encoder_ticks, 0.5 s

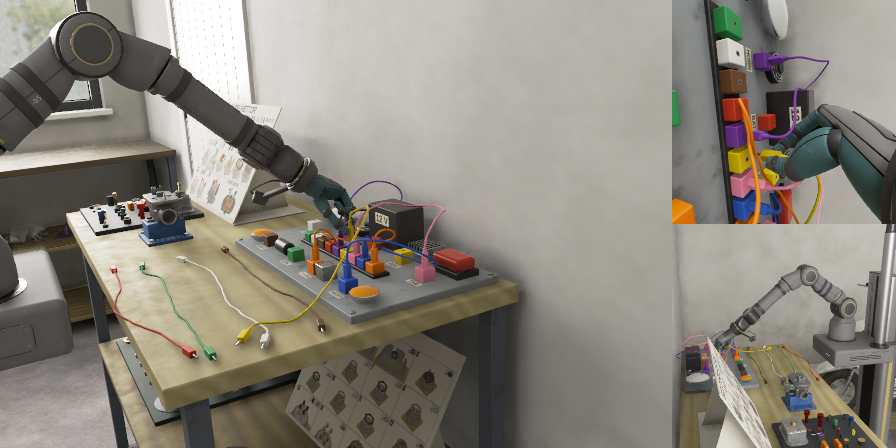R joints -8 45 -4 86 -84 10 51, 665 8 75, 26 -49 -84, 91 41 4, 1, tips 14 29 104, 14 47 106, 5 37 54. Torso joints 579. Base. Camera 137 -942 378, 45 85 -26, 87 -48 -6
1953,2561,2003,3021,1094,2167,2623,1,14,29,104,14,47,106,5,37,54,579,0,0,2048

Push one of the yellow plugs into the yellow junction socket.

1919,2549,1957,3069,802,2154,2941,0,14,35,102,15,39,103,5,37,55,580,0,0,2048
